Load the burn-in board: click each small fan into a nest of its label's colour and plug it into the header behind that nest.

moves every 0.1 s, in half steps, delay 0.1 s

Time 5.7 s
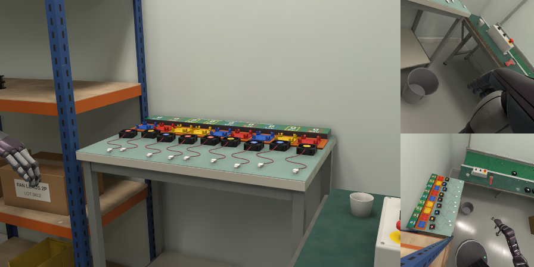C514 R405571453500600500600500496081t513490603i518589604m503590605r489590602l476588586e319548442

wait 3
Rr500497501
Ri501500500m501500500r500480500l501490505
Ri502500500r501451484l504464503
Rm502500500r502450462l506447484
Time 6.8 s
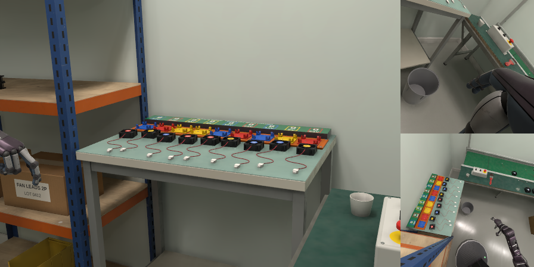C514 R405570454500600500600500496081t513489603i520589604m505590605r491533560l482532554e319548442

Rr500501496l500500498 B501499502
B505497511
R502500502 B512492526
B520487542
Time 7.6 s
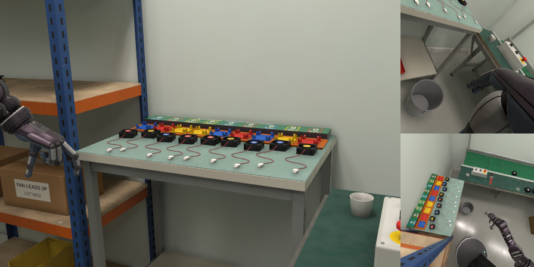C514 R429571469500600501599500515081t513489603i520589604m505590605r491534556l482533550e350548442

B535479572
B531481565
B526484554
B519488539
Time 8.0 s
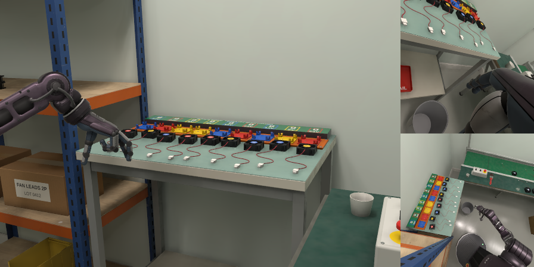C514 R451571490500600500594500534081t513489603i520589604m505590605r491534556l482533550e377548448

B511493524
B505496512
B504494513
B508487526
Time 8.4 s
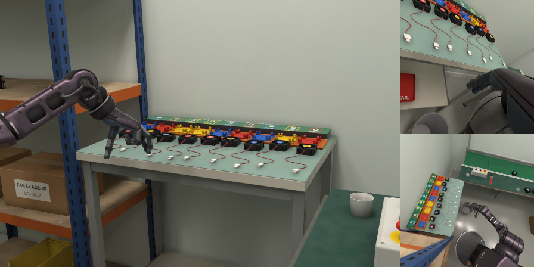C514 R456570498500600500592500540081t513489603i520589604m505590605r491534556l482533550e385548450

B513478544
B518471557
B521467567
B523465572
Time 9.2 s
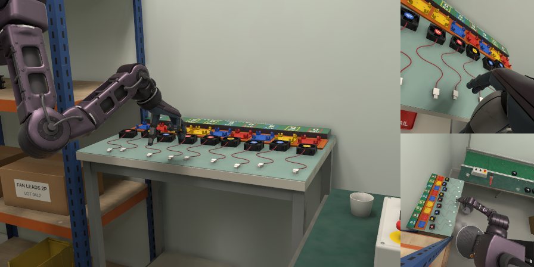C514 R480571531500600500574500568081t513489603i520589604m505590605r491534556l482533550e430549464

B511483535
B506490519
B502495510
B501491516
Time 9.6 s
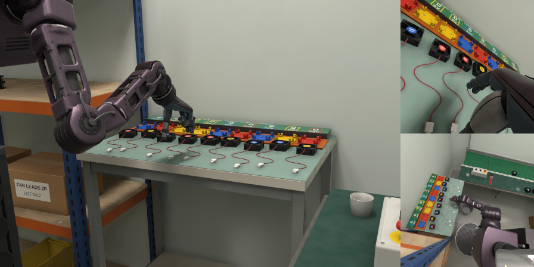C514 R485571541500600500567500574081t513489603i520589604m505590605r491534556l482533550e438549468

R498498500 B502482532
B503472548
B505465560
B506460569
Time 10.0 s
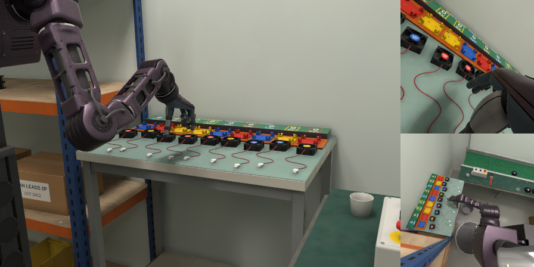C514 R487570549500600500560500580081t513489603i520589604m505590605r491534556l482533550e451548473

B506458573
B506459572
B506462567
B505466560
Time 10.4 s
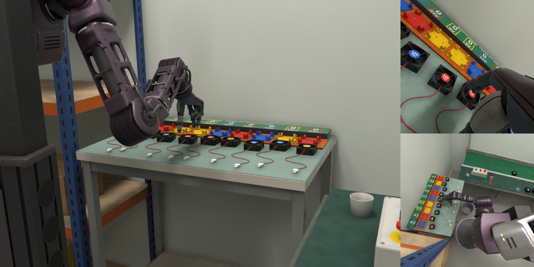C514 R491571566500600500542500591081t513489603i520589604m505590605r491534556l482533550e471549485

B504473547
B502482531
B501491515
hold
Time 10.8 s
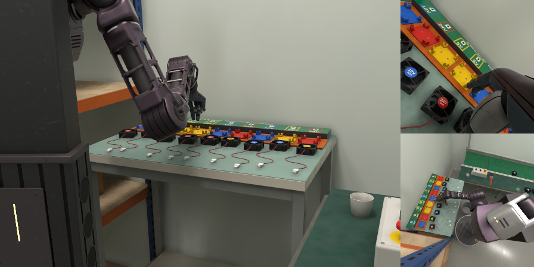C514 R492571577500600500530500595081t513489603i520589604m505590605r491534556l482533550e480549492

hold
hold
hold
R497510504t500503501i500496501m500496500e504498499
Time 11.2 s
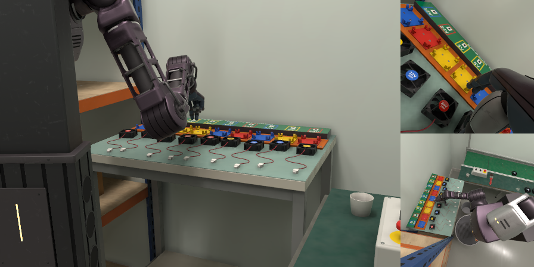C514 R491570577500600500530500595081t513489603i520589604m505590605r491534556l482533550e480549492

R492520509t500512501i500487501m500488500e507496497
R491530513m500488500e510494500
R495536515t500505500i500496500m500495500e505498503
R500540518t500504500i500498500m500496500
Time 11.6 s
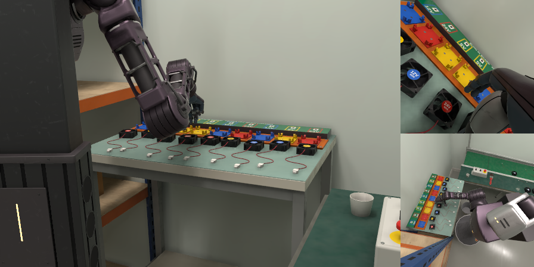C514 R491575579500600500530500595065t513500605i520577605m505578605r491534556l482533550e482548492

R502540521t500505500i500497500
R503534517t500503500i500498500
R502528511t500507500i500497500m500496500r500500499l501500499
R499520506t500499500i500501500m500499500r500499500l501500500
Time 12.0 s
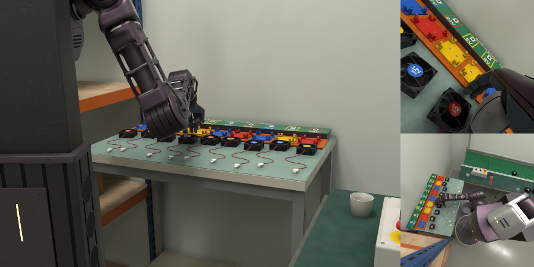C514 R491582582500600500530500595059t513504605i520575605m505576605r491534556l482533550e480549494

R498512502m500501500r500499500
Rr500500501
Rm500501500
hold
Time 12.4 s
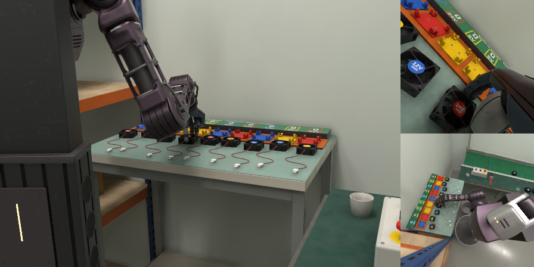C514 R491585583500600500530500595060t513503605i520576605m505576605r492534556l482533550e480549494

hold
Rt500505500i500496500m500495500r500500499
hold
Ri500496500m500495500
Rt500504500i500496500m500495500
Rt500504500i500496500m500495500
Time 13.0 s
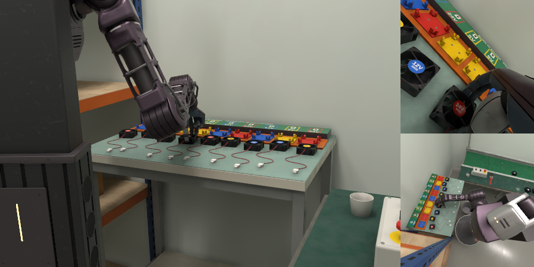C514 R491585583500600500530500595051t513508605i520572605m505570605r492534555l482533550e480549494

Rt500504500i500495500m500495500
Rt500499500i500495500m500500499
Rt500503500i500499500m500498500
Rt500512499i500497500m500495499r500500498l500500498
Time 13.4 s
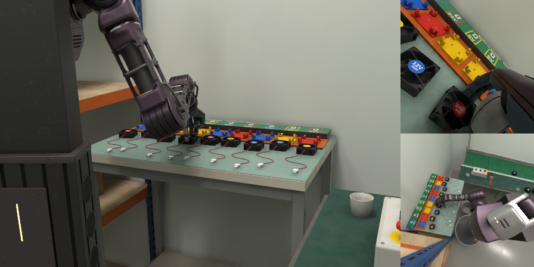C514 R491585583500600500530500595048t513508605i520568606m505568605r492534555l482533550e480549494

Rt501520497i500494499m500491498
R500492500t501521497i499491499m500490498r500500497l500500498
R500480500t501521496i499489498m500488497l501500498
R511462496r500500498
R527448489t501521497r500500498l501500498
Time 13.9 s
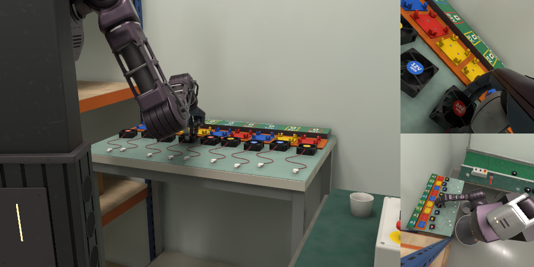C514 R492582583500600500530500595045t513510604i520567605m506567605r492533552l483533547e481549494

R553444478500502500500r500500498l500500498e567458481
R578454469e578446469
R595468462500502500500i499491499m499489498r500500498l500500498
R600484459500504500500
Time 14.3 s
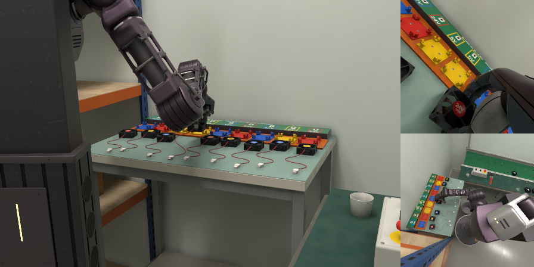C514 R504572578500600500531500595045t513510605i520567605m506567605r492533550l482533545e494540489

R602492457500504500500
R602496457500504500500
R605496456500504500500t502521496r500501499l500501499
R603498454498506498500
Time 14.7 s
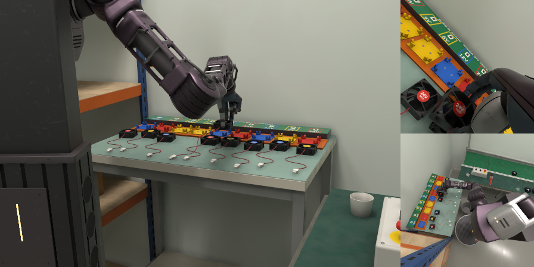C514 R525571570499600500533500594045t513510605i519567605m505567605r492533549l482533544e501532483

R597498454498506498500
R593500455498506498500
R577500464500504500500i500490499m500489497r500501499l500501499
R559500473500504500500
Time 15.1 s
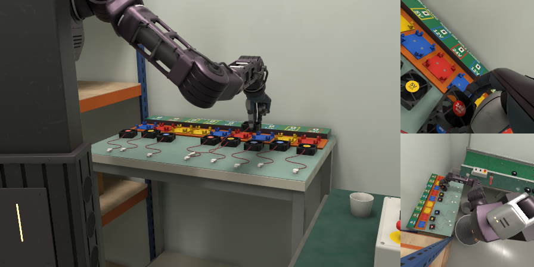C514 R545571561500600500537500593045t513510604i519567605m505567605r492534548l482534543e505526481

R536498483
hold
Rt501521497r499501500
R498500502
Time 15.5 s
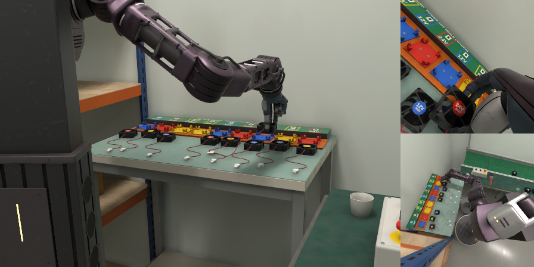C514 R552570557500600500538500593045t513510604i520567605m506567605r492535547l482535543e506525481

hold
hold
hold
hold
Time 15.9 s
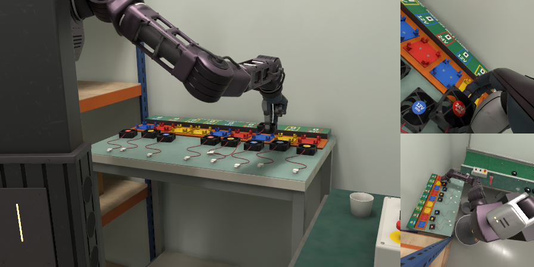C514 R552571558500600500538500593045t513510605i520567605m506567605r491536547l482535542e506525481

Re500508500
R498498502e502514498
Re505518497
R498496500e507518495
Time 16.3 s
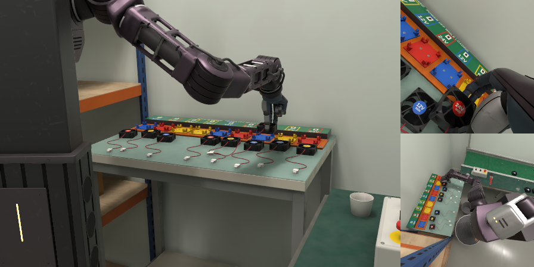C514 R552571558500600500538500593045t513510605i520567605m506567605r491536547l482535542e507527481

Re507522495
Re509526496
Re511528498
Re511528498
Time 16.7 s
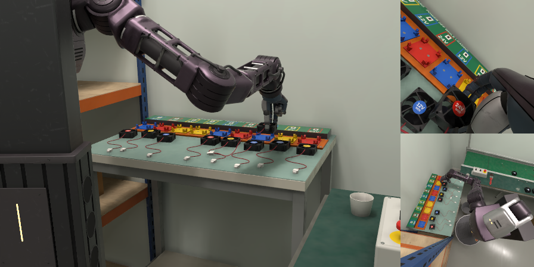C514 R552570557500600500538500593045t513510605i520567605m506567605r491536547l482535542e508532480

Re510530500
Re510530500
Re510528500
R498500502e510526500
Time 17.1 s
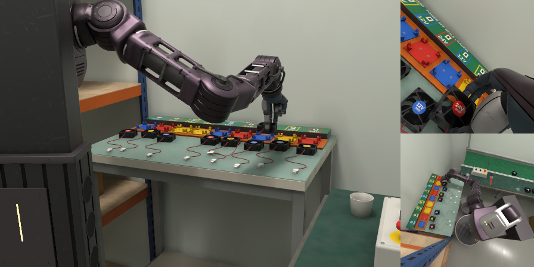C514 R552570557500600500538500593045t513510605i520567605m506567605r491536547l482535542e510538480

Re508522502
Re508518502
hold
Re504512503
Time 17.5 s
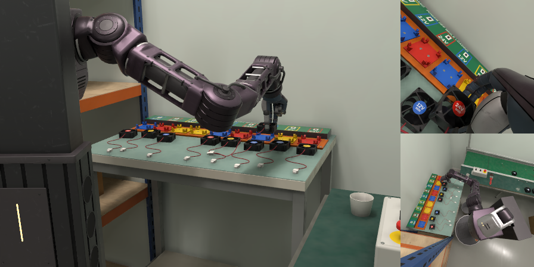C514 R552570558500600500538500593045t513510605i520567605m506567605r491536547l482535542e511542480

hold
hold
hold
hold
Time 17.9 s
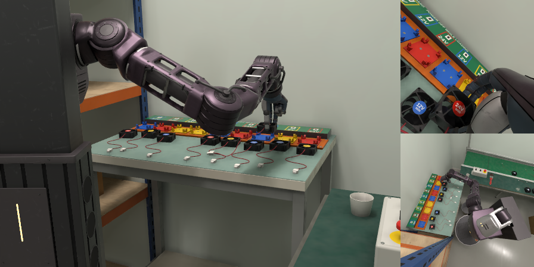C514 R552570558500600500538500593045t513510605i520567605m506567605r491536547l482535542e512543480

R502502500
R516502493e505488495
R534500482500502498500e510474490
R559500469500504498500e513472495
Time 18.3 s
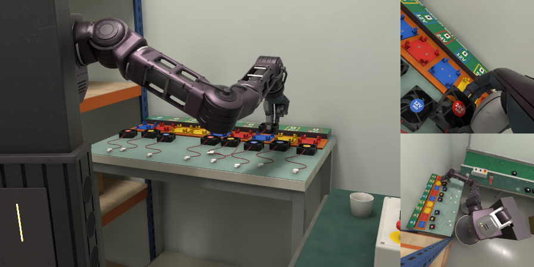C514 R555571556500600500538500592045t513510605i520567605m506567605r491536547l482535542e512540479

R579500461
R595500456500504500500
R601498457500506500500
R606500458
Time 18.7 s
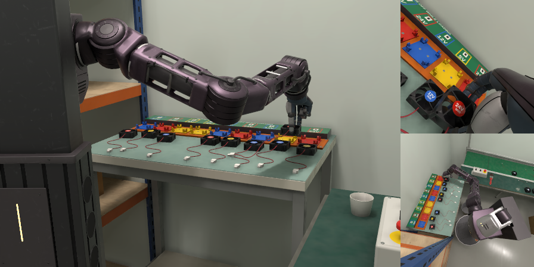C514 R573571548499600500541500591045t513510605i520567605m506567605r491536547l482535542e516536482

R602500470498504498500
R572500508
R537500550498502498500
R499498584
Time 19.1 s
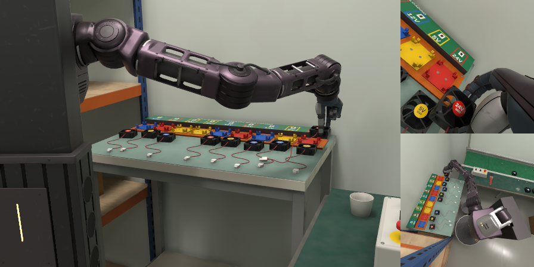C514 R589571548499600500542500591045t513510605i520567605m506567605r491536547l482535542e522529495

R476502597
R474518589
R484532568
R494534540
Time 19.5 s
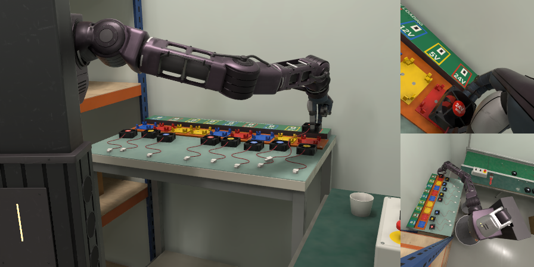C514 R585575565500600499543500590045t513510605i520567605m506567605r491536547l482535542e524528504

R497528516
R495518503
R496506499
hold
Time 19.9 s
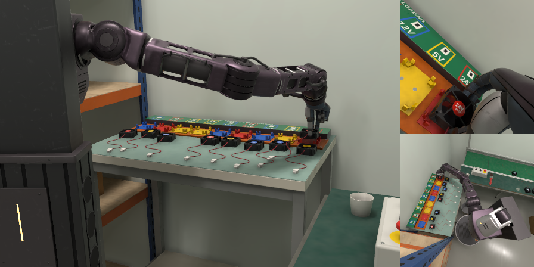C514 R585579567500600500543500590045t513510605i520567605m506567605r491536547l482535542e524529506

hold
hold
hold
hold
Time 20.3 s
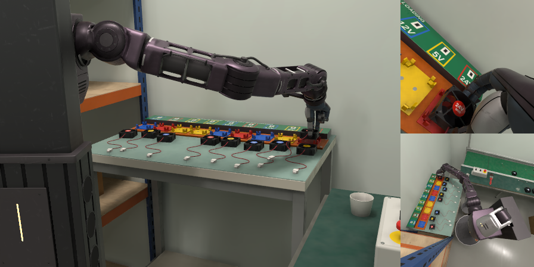C514 R585579567500600500543500590045t513510605i520567605m506567605r491536547l482535542e524529506

R495498497
hold
hold
hold
